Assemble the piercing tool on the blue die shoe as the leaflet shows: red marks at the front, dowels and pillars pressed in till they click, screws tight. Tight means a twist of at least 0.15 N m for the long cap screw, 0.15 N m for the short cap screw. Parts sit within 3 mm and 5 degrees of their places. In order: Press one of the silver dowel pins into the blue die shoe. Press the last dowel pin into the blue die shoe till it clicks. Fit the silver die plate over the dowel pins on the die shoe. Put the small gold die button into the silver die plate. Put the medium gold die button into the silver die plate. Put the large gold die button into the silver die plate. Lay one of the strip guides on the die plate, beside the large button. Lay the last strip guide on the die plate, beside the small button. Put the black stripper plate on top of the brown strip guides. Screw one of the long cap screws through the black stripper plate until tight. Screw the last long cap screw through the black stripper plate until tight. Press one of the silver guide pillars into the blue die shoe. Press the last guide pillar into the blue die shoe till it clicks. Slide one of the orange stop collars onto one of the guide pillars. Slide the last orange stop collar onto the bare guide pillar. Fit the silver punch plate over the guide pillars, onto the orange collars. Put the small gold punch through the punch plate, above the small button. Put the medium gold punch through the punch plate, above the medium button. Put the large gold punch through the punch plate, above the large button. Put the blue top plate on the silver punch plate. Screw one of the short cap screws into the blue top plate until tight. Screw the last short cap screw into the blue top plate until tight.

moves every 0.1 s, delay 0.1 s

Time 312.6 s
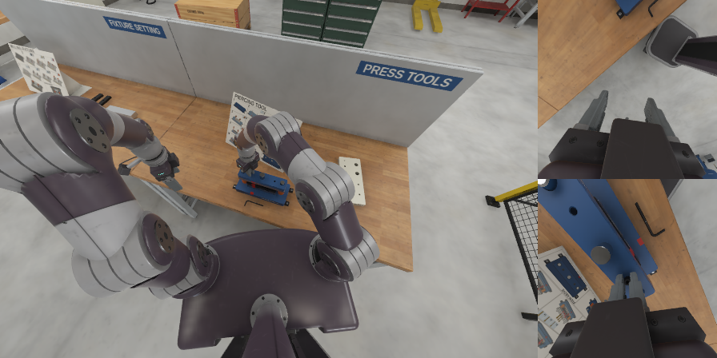C560 R473684363500600500432500427022e501577323 L413640329500600500537500407066e435536282

hold
R501498499500499500500
R501497499500492500500
R501495500500483500500
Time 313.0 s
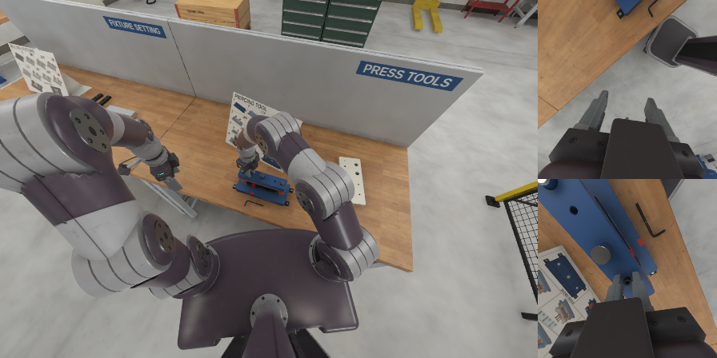C560 R473684363500600500434500425020e501577323 L413640329500600500537500407066e435536281

R501496499500467500500
R501498499500453500500
R501499499500447500500
R501499500500446500500
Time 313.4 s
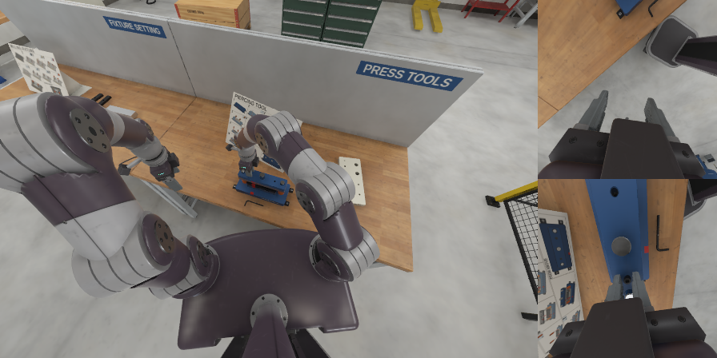C560 R473683363500600500482500402020e501576322 L413640329500600500537500407066e435536282

R501499499500446500500
R501499499500445500500
R501499499500445500500
R501499499500445500500
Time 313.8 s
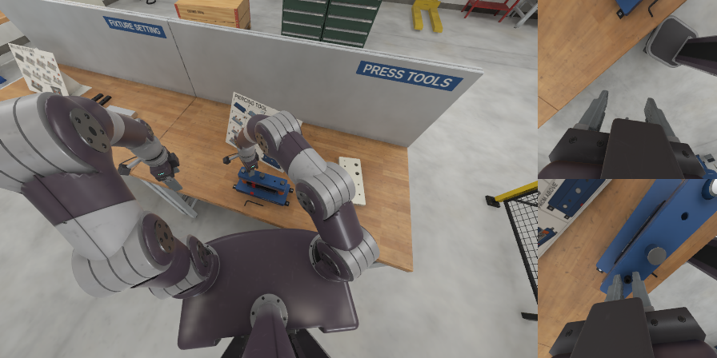C560 R473683363500600500559500419020e501576322 L413640329500600500537500407066e435536282

R501499499500445500500
R502499499500446500500
R502499499500446499500
R501499499500445499500
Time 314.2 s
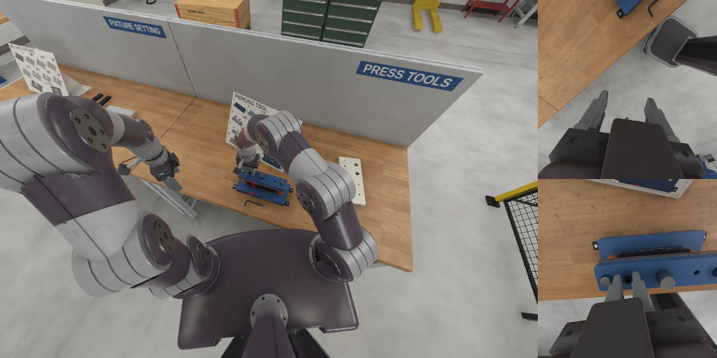C560 R473683363500600500599500487020e502576322 L413640329500600500537500407066e435536282

R500499499500445500500
R501500499500445500500
R502500499500446500500
R501499499500446500500
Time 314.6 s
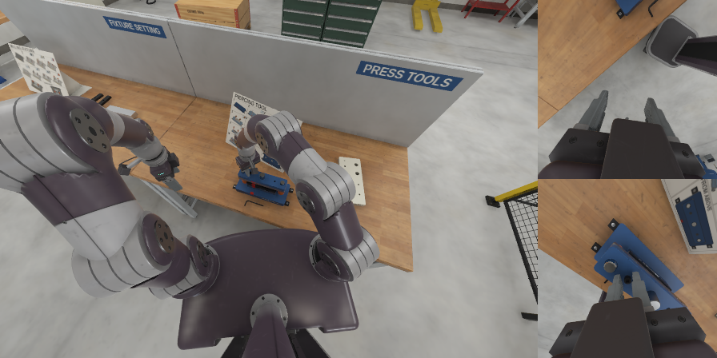C560 R473683363500600500577500563020e502576322 L413640329500600500537500407066e435536282

R501499499500445500500
R501499499501445499500
R501499499501446499500
R501499499500446500500
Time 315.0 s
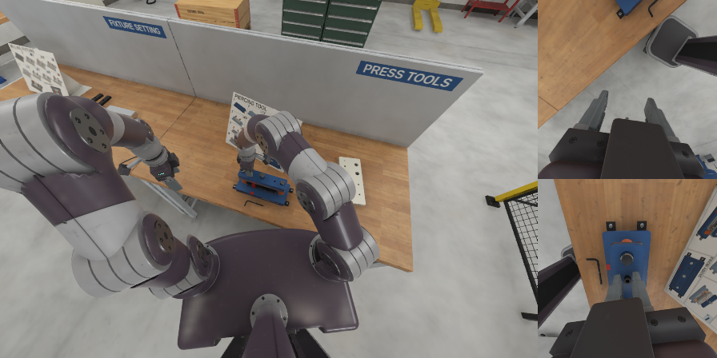C560 R473683363500600500507500600020e502576322 L413640329500600500537500407066e435536281

R501499499500446500500
R501499499500445500500
R501499499500446500500
R501499500500445500500
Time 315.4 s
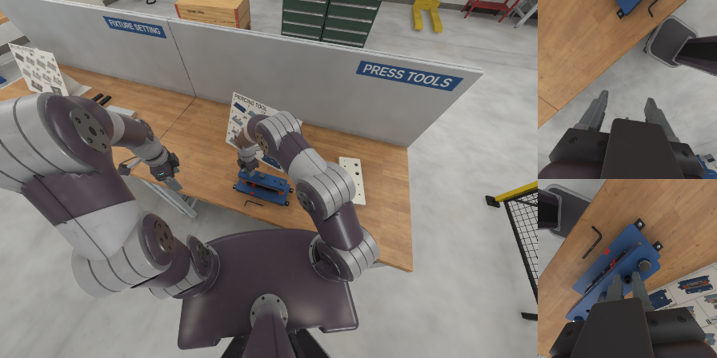C560 R473683363500600500433500574020e502576322 L413640329500600500537500407066e435536282

R501499499501445500500
R501499499501446500500
R501499499500446500500
R501499499500449500500
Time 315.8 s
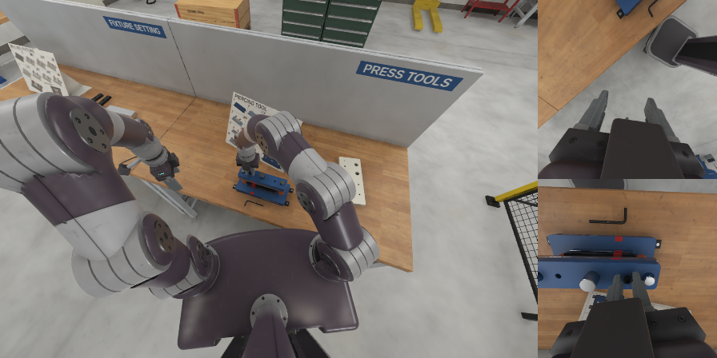C560 R473683363500600500400500502020e502576322 L413640329500600500537500407066e435536282

R502499499500468500500
R502499499500488500500
hold
R501499499500500500480
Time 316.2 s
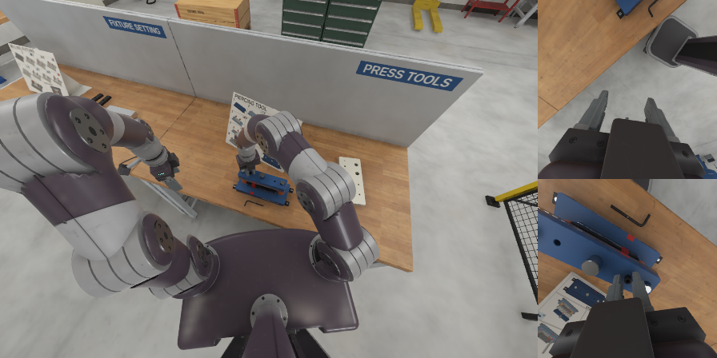C560 R473683363500600500407500464020e502576322 L413640329500600500537500407066e435536282

hold
hold
hold
R501500499501504500500
R501500499501523500500
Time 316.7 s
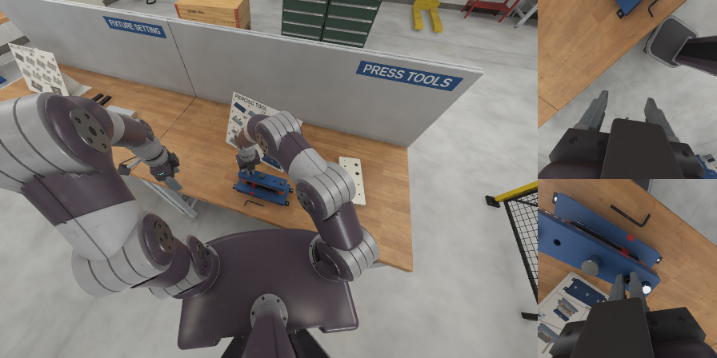C560 R473683363500600500407500464012e502576322 L413640329500600500537500407066e435536282

R501500499500544501500
R501499499500554501500
R501499499500556500500
R501499499500556500500
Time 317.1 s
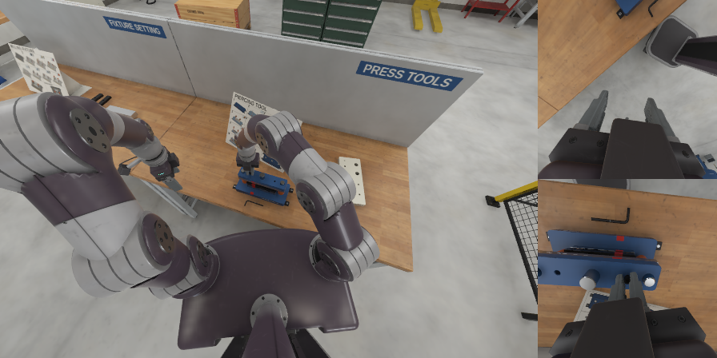C560 R473683363500600500401500517012e502576322 L413640329500600500537500407066e435536282

R501499499500555501500
R501499499500556501500
R501499499500556501500
R501499499500556501500
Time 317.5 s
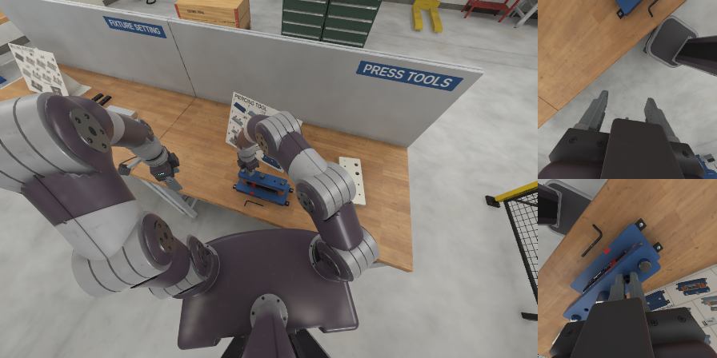C560 R473683363500600500446500584012e502576322 L413640329500600500537500407066e435536281

R501499499500556501500
R501499499500557501500
R501499499500556500500
R501499499500555500500
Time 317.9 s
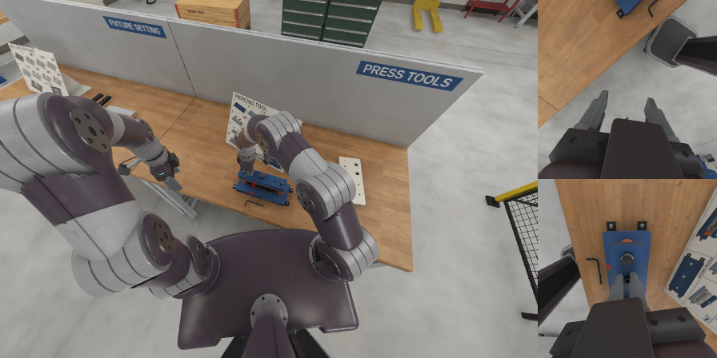C560 R473683363500600500527500596012e502576322 L413640329500600500537500407066e435536281

R501499499500555501500
R501499499500556501500
R501499499500556501500
R501499499500556501500
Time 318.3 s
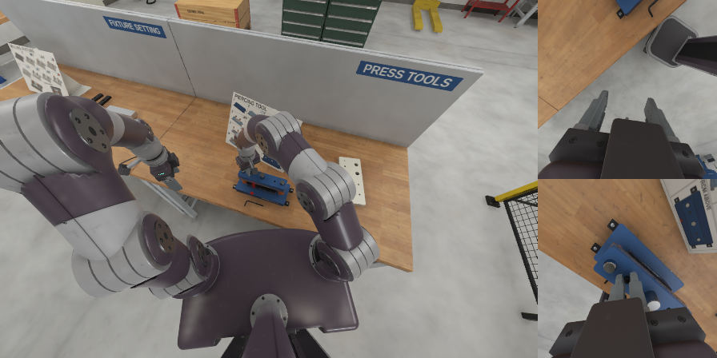C560 R473683363500600500589500546012e502576322 L413640329500600500537500407066e435536281

R501499499500556501500
R501499499500556501500
R501499499500556501500
R501499499500556501500
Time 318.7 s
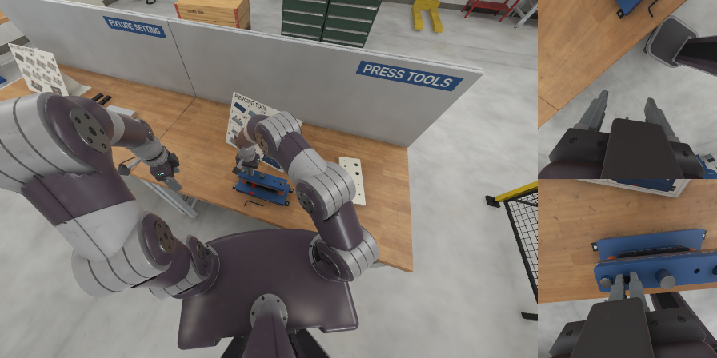C560 R473683363500600500594500465012e502576322 L413640329500600500537500407066e435536281

R501499499500556501500
R501499499501556501500
R501499499501556501500
R501499499500556501500
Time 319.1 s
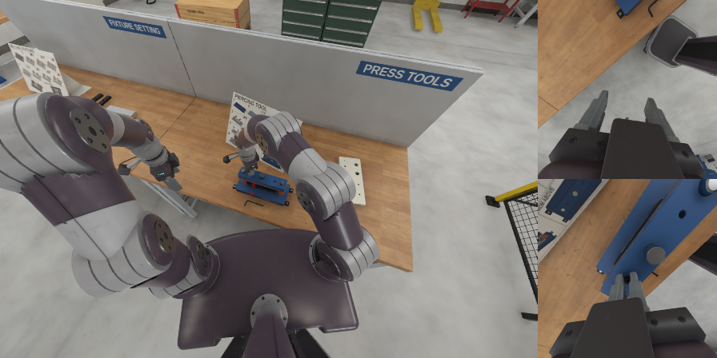C560 R473683363500600500537500407012e502576322 L413640329500600500537500407066e435536281

R501499499500556501500
R501498499500555500500
R501498499500552500500
R501498499500533500500
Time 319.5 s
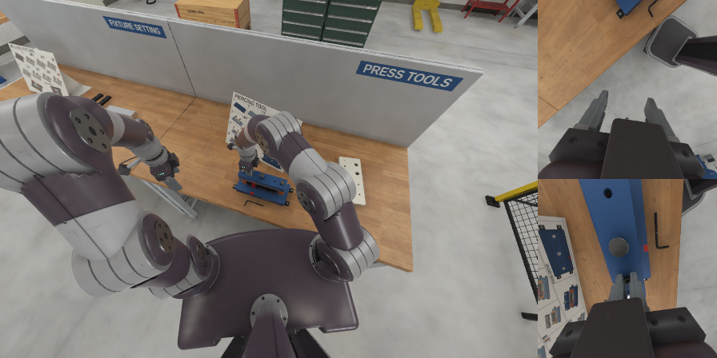C560 R473683363500600500456500410012e502576322 L413640329500600500537500407066e435536281

hold
R501498499501502500500
hold
hold
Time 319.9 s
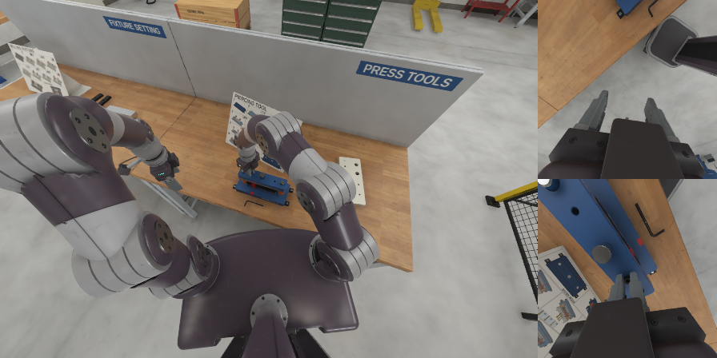C560 R473683363500600500432500427012e502576322 L413640329500600500537500407066e435536281

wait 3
R501497499
hold
hold
R501497499500500500510
R501497499500500500508
hold
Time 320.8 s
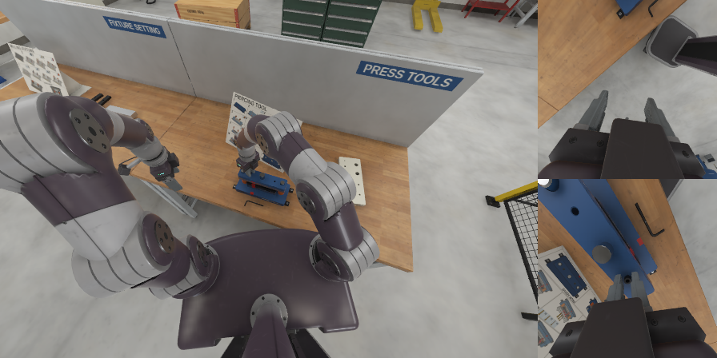C560 R473683363500600500432500427021e502576322 L413640329500600500537500407066e435536281

R501500499
R501500499500496500500
R501500499500488500500
R501500499500475500500 L501499499
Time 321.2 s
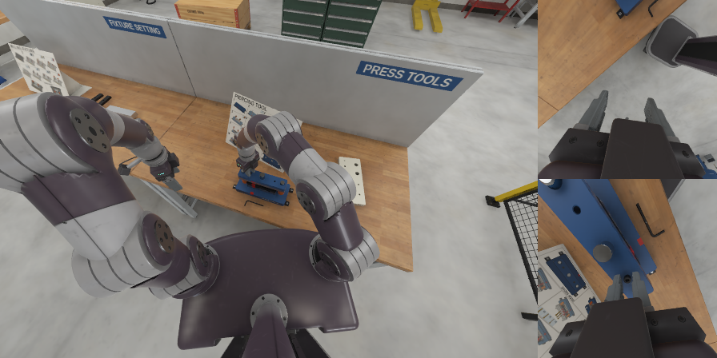C560 R473683363500600500435500424020e502576322 L413640329500600500537500407066e435536282

R501500499500459500500
R501499499500449500500
R501499499500446500500
R501499499500446500500
